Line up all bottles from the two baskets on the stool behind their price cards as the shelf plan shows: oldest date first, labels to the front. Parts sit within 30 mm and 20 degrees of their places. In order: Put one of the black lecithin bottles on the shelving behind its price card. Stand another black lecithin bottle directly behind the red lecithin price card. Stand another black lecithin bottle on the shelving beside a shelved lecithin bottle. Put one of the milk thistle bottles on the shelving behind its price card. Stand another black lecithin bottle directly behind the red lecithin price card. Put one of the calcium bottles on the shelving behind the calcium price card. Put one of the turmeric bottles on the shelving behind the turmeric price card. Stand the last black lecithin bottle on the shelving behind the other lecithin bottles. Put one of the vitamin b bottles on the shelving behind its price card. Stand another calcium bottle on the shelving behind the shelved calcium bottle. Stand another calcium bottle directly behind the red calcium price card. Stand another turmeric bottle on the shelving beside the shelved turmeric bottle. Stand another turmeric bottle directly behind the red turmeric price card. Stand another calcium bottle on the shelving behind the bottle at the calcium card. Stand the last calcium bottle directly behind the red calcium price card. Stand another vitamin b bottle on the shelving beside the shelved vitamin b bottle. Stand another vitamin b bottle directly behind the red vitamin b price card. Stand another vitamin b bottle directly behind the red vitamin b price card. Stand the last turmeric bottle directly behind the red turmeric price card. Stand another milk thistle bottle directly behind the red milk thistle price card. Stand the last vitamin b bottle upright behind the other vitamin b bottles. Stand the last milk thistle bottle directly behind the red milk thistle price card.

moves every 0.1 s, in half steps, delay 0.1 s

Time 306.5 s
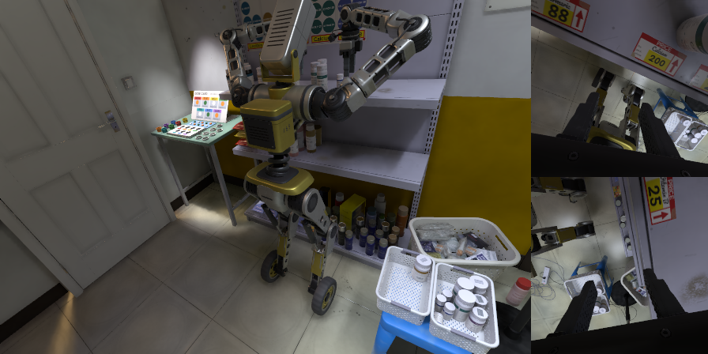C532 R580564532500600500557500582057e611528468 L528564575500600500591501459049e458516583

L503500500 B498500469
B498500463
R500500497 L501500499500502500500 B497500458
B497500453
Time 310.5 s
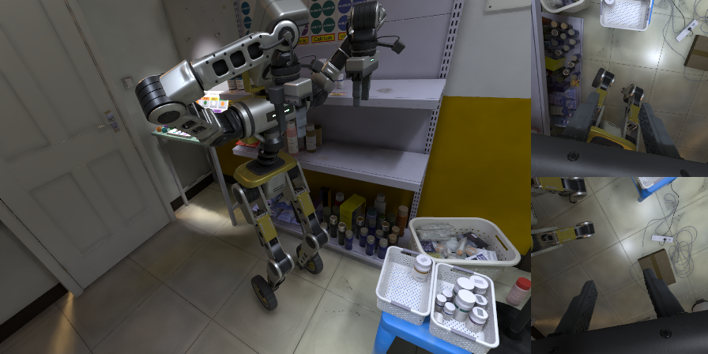C532 R507564399500600500564500423057e438528386 L562564438500600500436501423049e588516504

B506500492
B517499480
B530499464
B542498450
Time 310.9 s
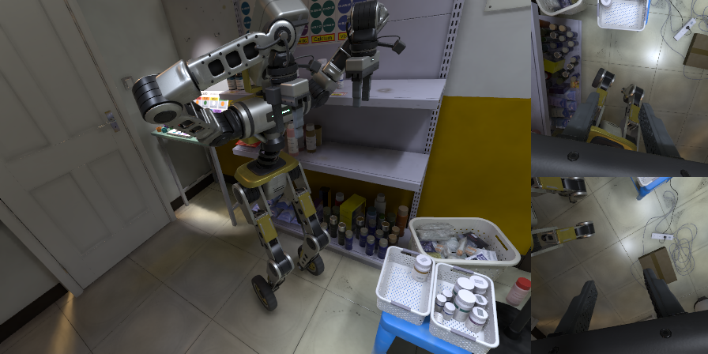C532 R505564395500600500561500421057e436528384 L562564432500600500433500426049e593516493

L500502496 B552498440
B558497433
B561496428
R498500499 B560495428
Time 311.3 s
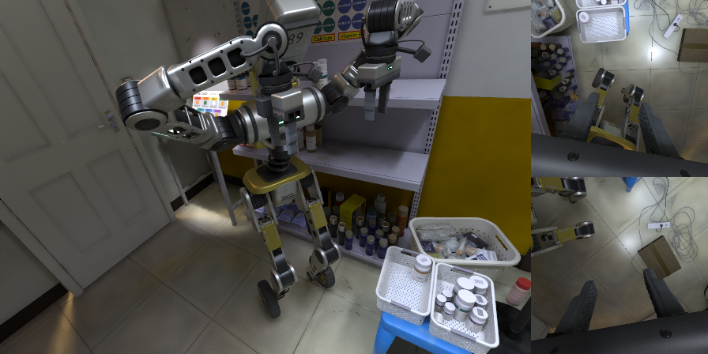C532 R499564373500600500545500411057e428528375 L562564398500600500420500440049e603516451

B557496432
R498500501 B551497439
B543498449
B532499462
